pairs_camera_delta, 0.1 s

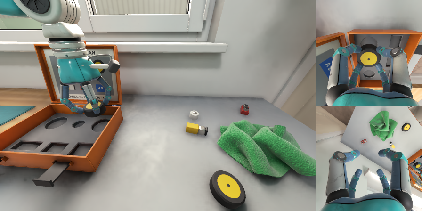R 336 -267 177, 0 84 54, -98 -12 18, 59, tips 0 -36 123, 36 0 123, 0 36 123, -36 0 123. L -185 -2 300, 1 83 55, 66 41 -63, 49, tips 0 30 123, 32 0 123, 0 -32 123, -30 0 123. Base. Head 12 33. Camera 261, 0 -84 -55

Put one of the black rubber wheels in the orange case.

R: position x=+0 y=+0 z=+0 grip=+1 thumb thumb_x=+0 thumb_y=+0 thumb_z=+0 index index_x=+1 index_y=+0 index_z=+0 middle middle_x=+0 middle_y=+1 middle_z=+0 ring ring_x=-1 ring_y=+0 ring_z=+0 | L: position x=+0 y=+21 z=+13 rotation rx=-0.1 ry=+0.0 rz=+0.0 grip=-15 thumb thumb_x=+0 thumb_y=-23 thumb_z=-10 index index_x=-32 index_y=+0 index_z=-15 middle middle_x=+0 middle_y=+32 middle_z=-15 ring ring_x=+32 ring_y=+0 ring_z=-16
